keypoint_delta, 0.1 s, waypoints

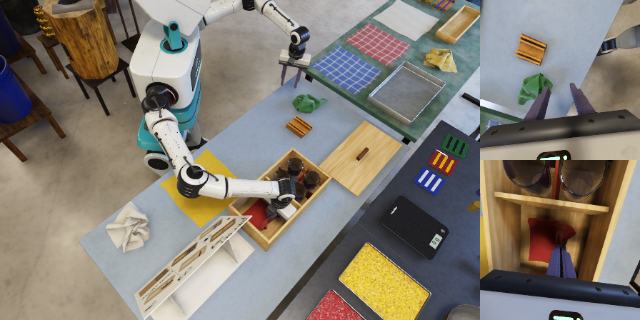R 162 1165 488, -7 100 6, 71 9 -70, 3. L 270 1053 1113, 0 100 0, -97 0 24, 52. Base. Camera 1211, 3 84 54, 100 -4 0

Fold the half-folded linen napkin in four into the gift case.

R501507497510501493504499499 L501499500500501500500500499 B499500500
